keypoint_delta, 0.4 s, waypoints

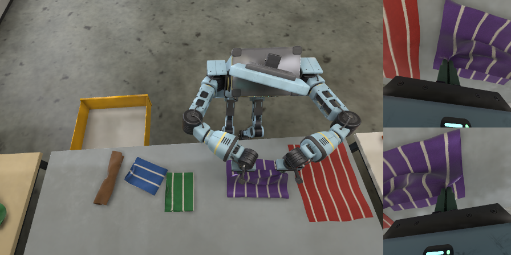R 197 1107 292, -2 100 0, -100 -2 3, 2. L 419 1109 293, 4 100 0, -100 4 1, 2. Base. Camera 2000, -4 89 45, 100 5 0

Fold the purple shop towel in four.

R508525527478499503487497503 L487525524523499500513497500 B500500500
